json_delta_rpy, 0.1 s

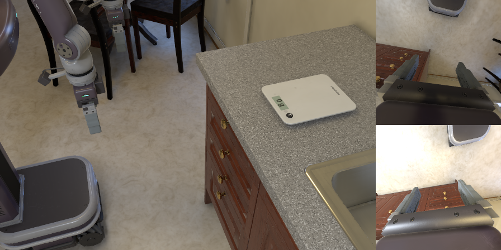R 328 -365 188, 0 0 -100, 0 100 0, 94. L 451 -25 199, 0 0 -100, 0 100 0, 94. Camera 383 -1112 830, 19 69 -70, 96 -29 -2

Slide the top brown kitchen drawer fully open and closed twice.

{"right": {"position": {"x": 9.0, "y": 0.2, "z": -4.0}, "rotation": {"roll": -1.1, "pitch": -0.9, "yaw": 0.5}, "grip": 0.97}}
